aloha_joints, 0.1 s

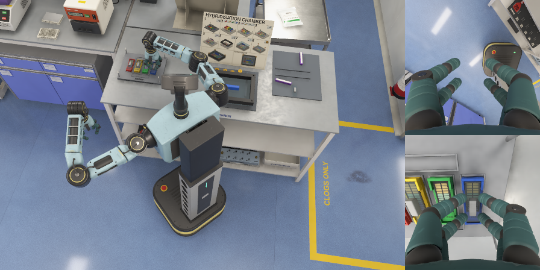R joints 76 19 -68 54 -111 96 -14, 607 -168 50, 0 -1 -100, -71 -71 1, 17, tips 19 -16 131, 19 17 131, -19 16 131, -19 -16 131. L joints 117 94 -100 127 -81 105 -56, 339 370 161, 0 0 -100, 0 -100 0, 38, tips 19 27 131, 19 -27 131, -19 -27 131, -19 27 131. Torso joints 663. Base. Camera -643 440 1660, 37 -31 -88, -59 -80 3
[2.050, 1.647, -1.748, 2.225, -1.414, 1.830, -0.969, 0.34, 0.019, 0.027, 0.131, 0.019, -0.027, 0.131, -0.019, -0.027, 0.131, -0.019, 0.027, 0.131, 1.333, 0.339, -1.186, 0.947, -1.936, 1.681, -0.244, 0.15, 0.019, -0.016, 0.131, 0.019, 0.017, 0.131, -0.019, 0.016, 0.131, -0.019, -0.016, 0.131, 0.663, 0.000, 0.000, 0.000]

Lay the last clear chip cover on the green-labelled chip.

[2.050, 1.648, -1.748, 2.226, -1.414, 1.830, -0.969, 0.33, 0.019, 0.027, 0.131, 0.019, -0.027, 0.131, -0.019, -0.027, 0.131, -0.019, 0.028, 0.131, 1.370, 0.396, -1.163, 1.038, -1.906, 1.755, -0.215, 0.16, 0.019, -0.016, 0.131, 0.019, 0.017, 0.131, -0.019, 0.017, 0.131, -0.019, -0.017, 0.131, 0.663, 0.000, 0.000, 0.000]
